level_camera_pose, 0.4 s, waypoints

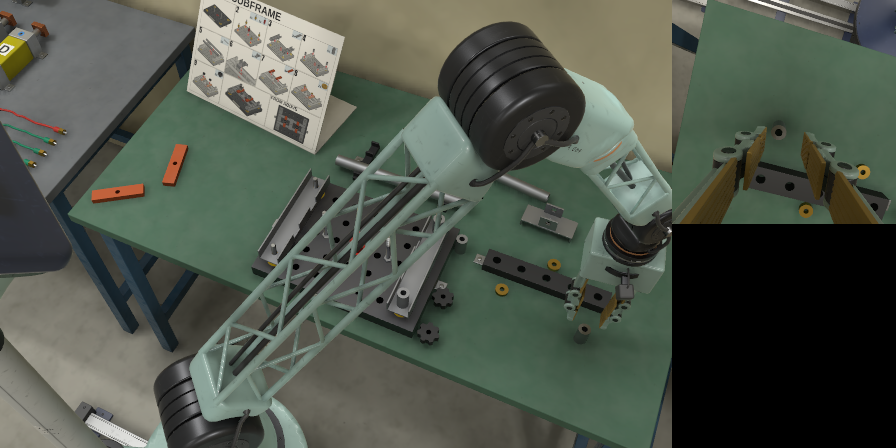R 439 1252 660, -3 100 0, -95 -2 31, 49. Base. Camera 1368, -3 82 57, 100 4 0
R610813415497600500405498531049 B500500500

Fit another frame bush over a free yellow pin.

R611829415500600500405500531049
